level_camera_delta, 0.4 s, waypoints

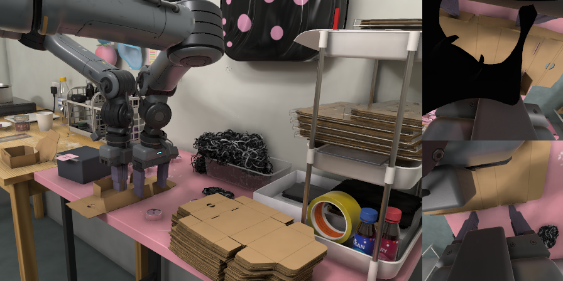R -151 381 892, -8 100 6, 63 0 78, 70. L -246 401 944, 0 100 -1, -66 -1 -75, 6. Base. Camera 415, 1 27 96, 100 -3 0

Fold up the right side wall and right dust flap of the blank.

R488514511494503504500 L498505500500500501501 B500500500
